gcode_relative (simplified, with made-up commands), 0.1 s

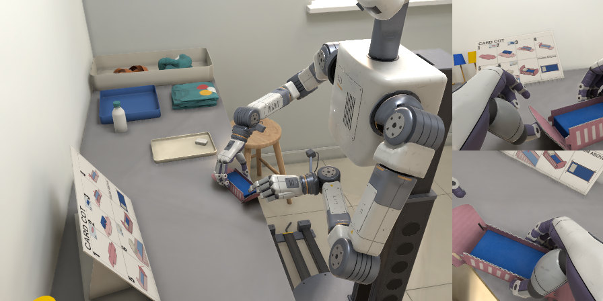R 402 -181 27, -13 35 -93, 91 42 3, 60, tips 16 7 124, 21 82 125, 4 83 125, -13 82 121, -27 89 109. L 352 -58 67, 69 -36 -63, -72 -33 -61, 27, tips 15 -17 124, 15 -76 126, 6 -43 74, -10 -40 66, -21 -39 59. Base. Camera 601 970 917, -12 -83 -55, -99 16 -2

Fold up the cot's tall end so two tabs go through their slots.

T1 G91 G1 X0.0 Y0.4 Z0.4 A0.0 B0.0 C0.0 S58.6
T1 M100 (thumb) 0.5 -3.0 0.0
T1 M100 (index) 0.1 1.6 0.0
